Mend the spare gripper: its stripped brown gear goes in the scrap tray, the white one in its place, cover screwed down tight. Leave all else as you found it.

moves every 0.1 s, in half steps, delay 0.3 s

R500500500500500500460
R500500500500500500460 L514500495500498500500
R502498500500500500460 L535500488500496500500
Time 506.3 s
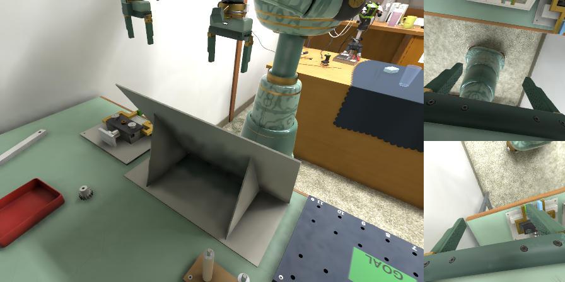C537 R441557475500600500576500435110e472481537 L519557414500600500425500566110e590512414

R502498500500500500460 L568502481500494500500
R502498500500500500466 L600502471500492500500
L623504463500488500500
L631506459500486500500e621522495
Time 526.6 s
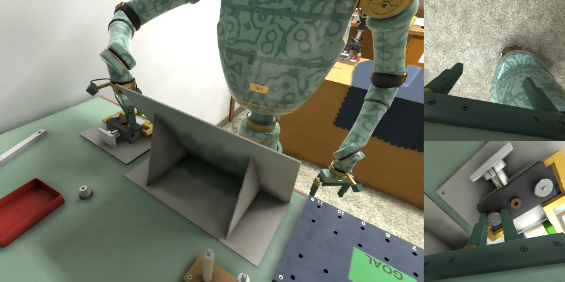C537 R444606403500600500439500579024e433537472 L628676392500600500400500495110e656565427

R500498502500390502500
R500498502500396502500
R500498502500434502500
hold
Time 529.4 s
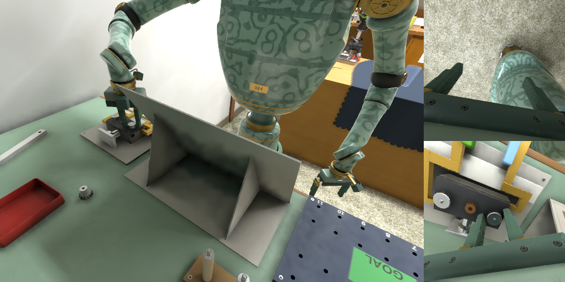C537 R444606403499600500598501479033e433537473 L628676392500600500400500495110e656565427

R500500502500610500500
R500500500498610500500
R500498500498610500500
R502498500500602498500
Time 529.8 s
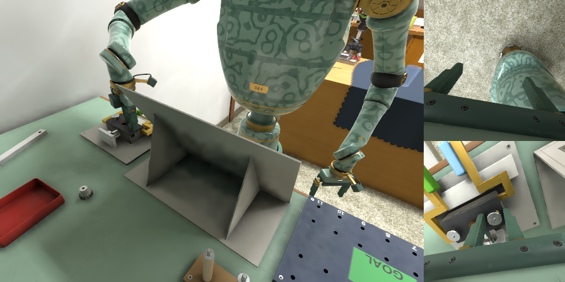C537 R444606403500600500550500413033e433537472 L628676392500600500400500495110e656565427

R502500500500564498500
R500500500500524500500
hold
hold
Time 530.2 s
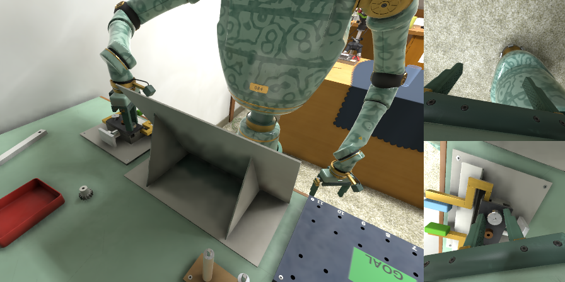C537 R444606403500600500482500402033e433537473 L628676392500600500400500495110e656565427

R500500500500452500467
R500500500500406500500
R500498502500390502500
R500498502500390502500
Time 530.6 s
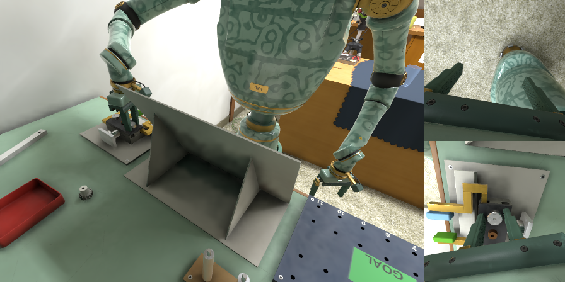C537 R444606403500600500471500404033e433537473 L628676392500600500400500495110e656565427

R500498502500390500500
R500498502500388500500
R500498502500388502500
R500498502500390502500e502506500
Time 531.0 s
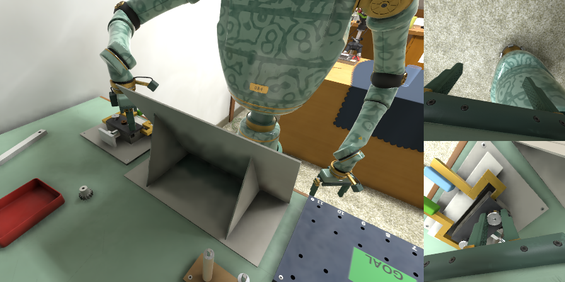C537 R444606403500600499545500411024e433537473 L628676392500600500400500495110e656565427

R500498502502390502500
R500498502502390502500
R500498502500390502500
R500498502500388502500
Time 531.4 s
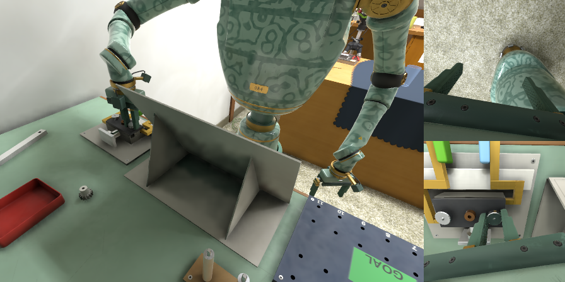C537 R444606402500600499599500483024e433537473 L628676392500600500400500495110e656565427

R500498502500388502500
R500498502500390502500
R500498502500390502500
R500498502500388502500
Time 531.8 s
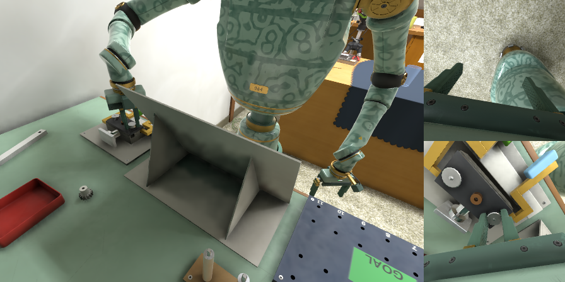C537 R444606403501600500578500562024e433537473 L628676392500600500400500495110e656565427

R500498502500388502500
R500498502498390502500
R500498502498390502500
R500498502500390502500
